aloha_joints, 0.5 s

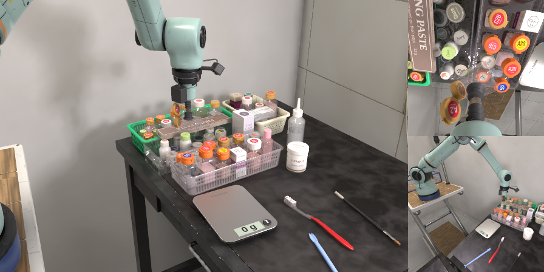R joints -42 55 7 89 -10 37 27, 736 341 147, 0 0 -100, 44 -90 0, 0. Camera 386 -504 570, 37 81 -46, 90 -43 -1
[-0.727, 0.957, 0.124, 1.552, -0.167, 0.641, 0.474, 0.00]

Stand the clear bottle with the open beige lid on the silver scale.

[-0.565, 0.941, 0.247, 1.534, -0.068, 0.761, 0.382, 0.00]
